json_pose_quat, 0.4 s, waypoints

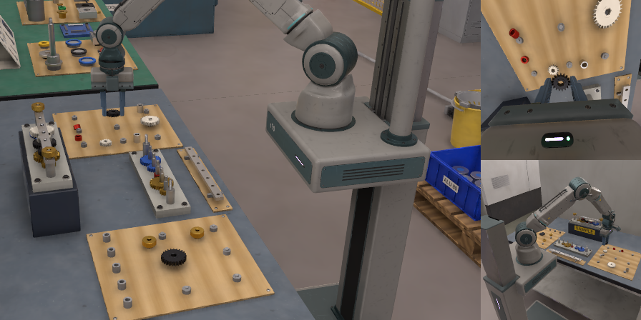R 561 -284 101, 1 -1 -100, -99 12 -1, 36. Base. Camera 768 1485 870, -28 -84 -46, -96 29 5
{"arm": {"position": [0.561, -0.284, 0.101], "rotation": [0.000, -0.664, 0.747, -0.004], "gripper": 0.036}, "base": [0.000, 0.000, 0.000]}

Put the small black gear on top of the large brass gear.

{"arm": {"position": [0.515, -0.120, 0.102], "rotation": [0.001, -0.661, 0.751, -0.004], "gripper": 0.000}}
